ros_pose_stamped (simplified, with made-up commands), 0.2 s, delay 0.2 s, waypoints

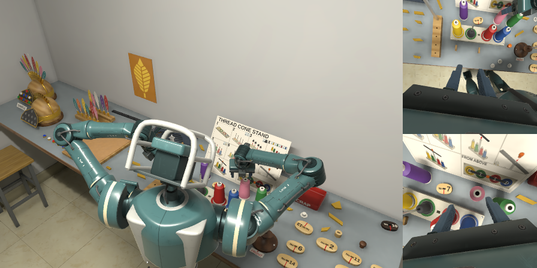R 494 -149 162, 39 6 -92, 19 -98 1, 68. L 278 132 361, 35 -17 -92, -46 -89 -1, 34. Base. Camera -644 -302 1204, 78 23 -58, 27 -96 -2
right_pose: {position: {x: 0.4941, y: -0.1493, z: 0.1621}, orientation: {x: -0.975, y: -0.095, z: -0.201, w: 0.012}}
right_gripper: {position: 0.0681}
left_pose: {position: {x: 0.2781, y: 0.1323, z: 0.3607}, orientation: {x: 0.952, y: -0.232, z: 0.193, w: 0.044}}
left_gripper: {position: 0.0340}
base: {forward: 0.0000, left: 0.0000, turn_left: 0.000}

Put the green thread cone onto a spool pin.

right_pose: {position: {x: 0.4887, y: -0.2131, z: 0.1511}, orientation: {x: -0.975, y: -0.132, z: -0.179, w: 0.017}}
left_pose: {position: {x: 0.2786, y: 0.1322, z: 0.3608}, orientation: {x: 0.953, y: -0.229, z: 0.193, w: 0.044}}
base: {forward: 0.0000, left: -0.0004, turn_left: 0.000}
